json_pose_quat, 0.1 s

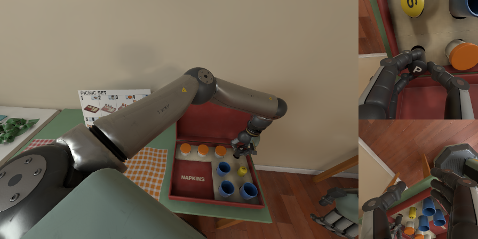R 436 -324 166, 2 0 -100, -100 9 -2, 45, tips 0 -32 145, 23 30 147, 0 30 147, -23 30 147. L 593 -46 88, 0 0 -100, -30 95 0, 29, tips 0 23 144, 23 -2 146, 0 -23 146, -23 -5 146. Base. Head 32 46. Camera 124 40 680, 59 37 -72, 52 -85 0
{"right": {"position": [0.436, -0.324, 0.166], "rotation": [0.006, -0.674, 0.739, -0.006], "gripper": 0.045, "thumb": [0.000, -0.032, 0.145], "index": [0.023, 0.030, 0.147], "middle": [0.000, 0.030, 0.147], "ring": [-0.023, 0.030, 0.147]}, "left": {"position": [0.593, -0.046, 0.088], "rotation": [0.001, -0.151, 0.989, 0.002], "gripper": 0.029, "thumb": [0.000, 0.023, 0.144], "index": [0.023, -0.002, 0.146], "middle": [0.000, -0.023, 0.146], "ring": [-0.023, -0.005, 0.146]}, "base": [0.000, 0.000, 0.000], "head": [0.551, 0.799]}

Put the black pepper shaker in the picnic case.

{"right": {"thumb": [0.000, -0.031, 0.145], "middle": [0.000, 0.031, 0.146]}, "left": {"position": [0.593, -0.047, 0.086], "gripper": 0.014, "thumb": [0.000, 0.016, 0.142], "index": [0.023, -0.003, 0.146], "middle": [0.000, -0.014, 0.144], "ring": [-0.023, -0.004, 0.145]}, "head": [0.548, 0.798]}
